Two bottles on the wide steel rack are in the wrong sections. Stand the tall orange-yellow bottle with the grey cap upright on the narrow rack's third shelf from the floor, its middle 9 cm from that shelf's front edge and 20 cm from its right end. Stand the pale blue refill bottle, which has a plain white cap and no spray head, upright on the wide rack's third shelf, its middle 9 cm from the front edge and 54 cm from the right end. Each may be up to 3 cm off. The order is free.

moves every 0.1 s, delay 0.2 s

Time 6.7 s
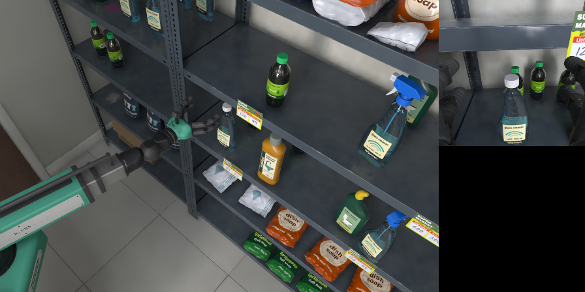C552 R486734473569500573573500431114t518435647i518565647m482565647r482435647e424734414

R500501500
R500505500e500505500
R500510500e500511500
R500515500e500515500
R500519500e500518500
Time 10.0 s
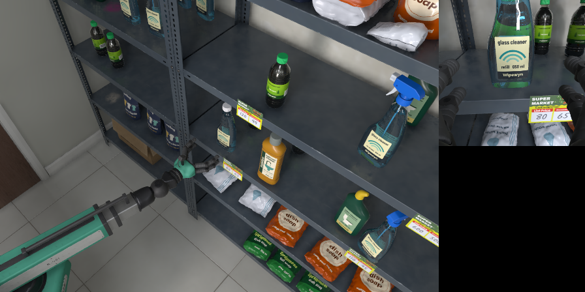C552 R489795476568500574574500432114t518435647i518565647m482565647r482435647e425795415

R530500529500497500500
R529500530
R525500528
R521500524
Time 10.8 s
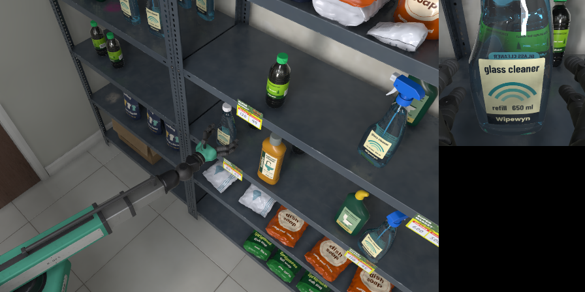C552 R508795496565500576576500435114t518435647i518565647m482565647r482435647e447795435

R509500510
R505500505
hold
hold
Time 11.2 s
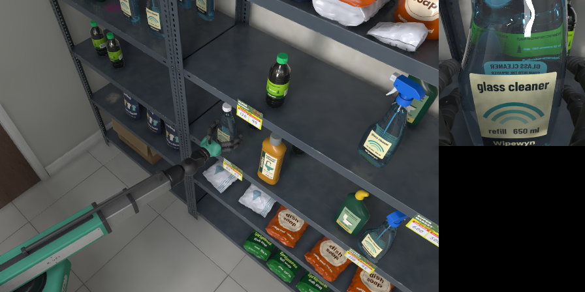C552 R512795501565500576576500435114t518435647i518565647m482565647r482435647e451795439

hold
Rt500506500i500496500m500496500r500504500
Rt500507500i500495500m500495500r500505500
Rt500505500i500495500m500495500r500505500
Ri500495500m500495500r500505500
Ri500495500m500495500r500505500
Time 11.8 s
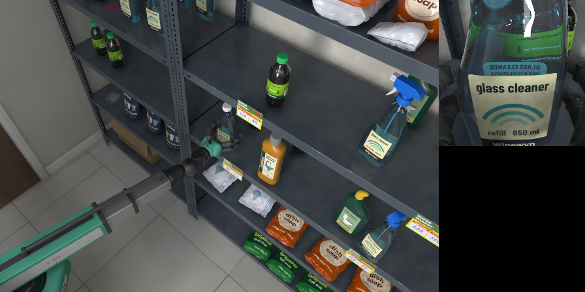C552 R512795501565500576576500435102t518441647i518559647m482559647r482441647e451795439

Rt500501500i500495500m500495500r500505500
Rt500502500i500495500m500495500r500505500
Rt500503500i500495500m500495500r500505500
Rt500504500i500495500m500495500r500505500
Rt500504500i500495500m500495500r500505500
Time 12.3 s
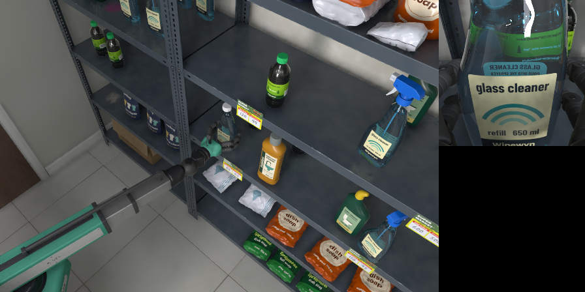C552 R512795501565500576576500435095t518443647i518554647m482554647r482446647e451795439

Rt500504500i500495500m500495500r500501500
Rt500504500i500495500m500495500
Rt500499500i500499500m500499500r500499500
Rt500513500i500481499m500481499r500521499
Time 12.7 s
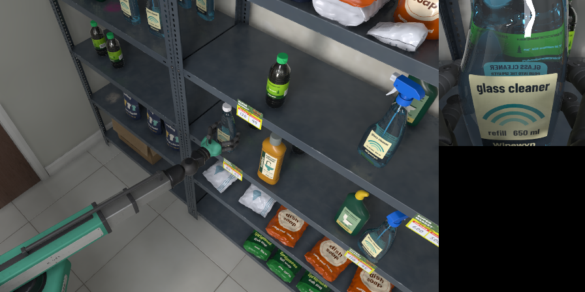C552 R512795501565500576576500435085t518447647i518548646m482548646r482449646e451795439

Rt500528497i500462493m500462493r500541493
R500500500t500540493i500449485m500449485r500554485
Rr500550486
Rt500533494r500545487
Rr500543488
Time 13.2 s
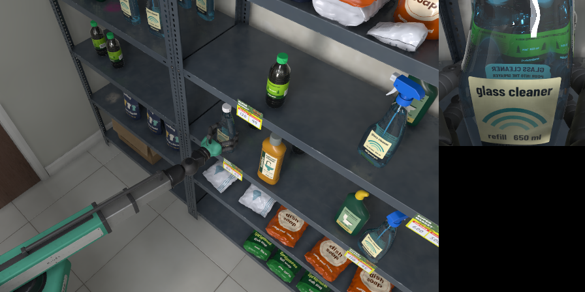C552 R512795501565500576576500435072t519454646i518541645m482542645r482458645e451795440

hold
hold
R500498499
R500492499e501492499
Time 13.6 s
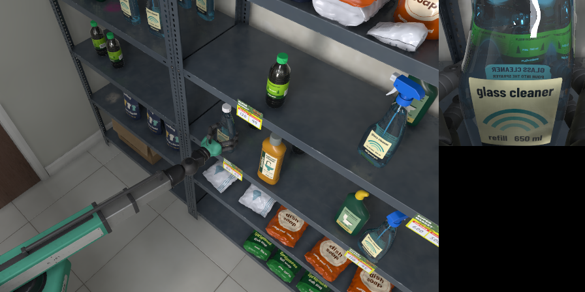C552 R512795501566500576576500434072t519454646i518541645m482541645r482459645e451795440

R499487500e501486500
R499486500e501486500
R500491500e501491500
hold
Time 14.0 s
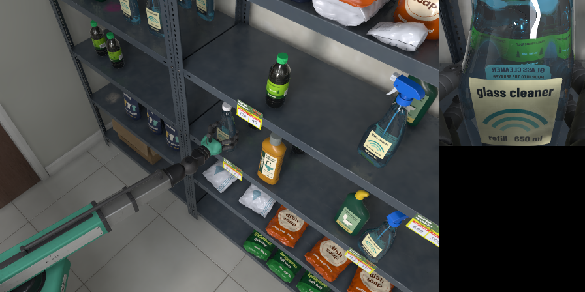C552 R512791501565500576576500435072t519454646i518541645m482541645r482459645e451790439

hold
hold
hold
R493500492
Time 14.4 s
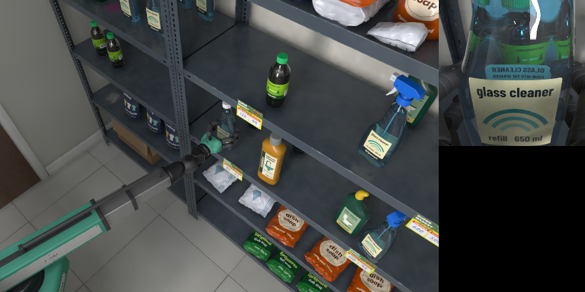C552 R512789501565500576576500435072t519454646i518541645m482541645r482459645e451789439

R486500484
R479499476
R476500472
R475500465
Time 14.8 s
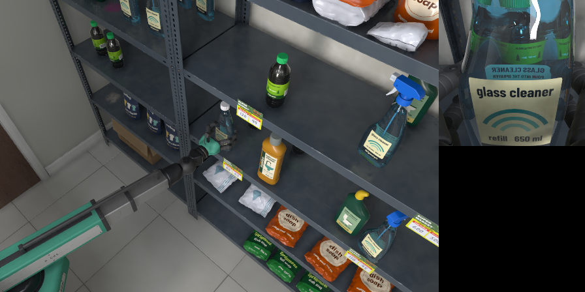C552 R508789496565500576576500435072t519454646i518541645m482541645r482459645e446789433

R477500459
R488500453
R500500450
R514501452
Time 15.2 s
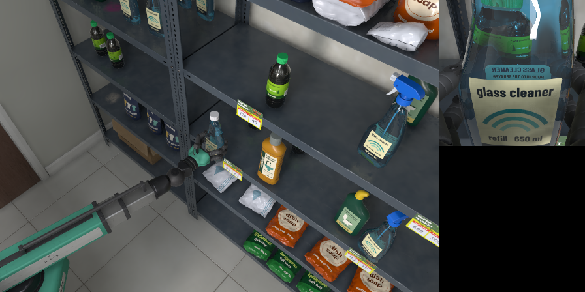C552 R498789479565499576576500435072t519454646i518541645m482541645r482459645e436789417

R524501455499500501500
R533501459
R536500462
R538500465
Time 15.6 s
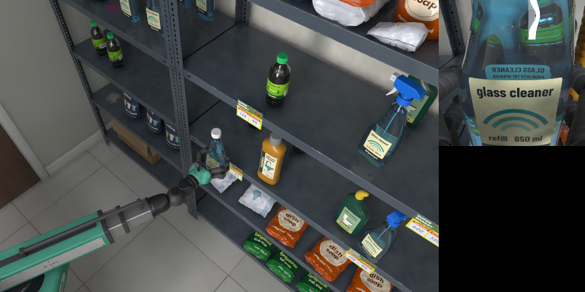C552 R505789458565500576576500435072t519454646i518541645m482541645r482459645e444789399

R538500465
R539500465
R539499466
R539500466
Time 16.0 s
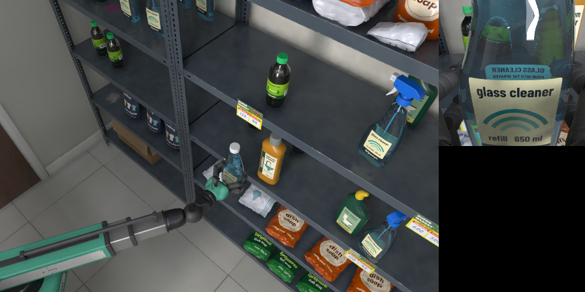C552 R522789442565500576576500435072t519454646i518541645m482541645r482459645e460789387

R539500465500501500500
R539501465
R538501466500501500500
R539500468
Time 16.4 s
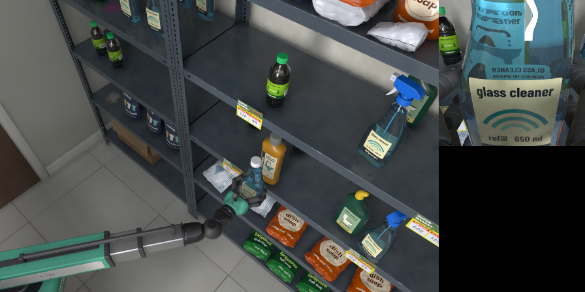C552 R540789427565500576576500435072t519454646i518541645m482541645r482459645e477789374

R542499470
R545500474
R547500481
R549500493
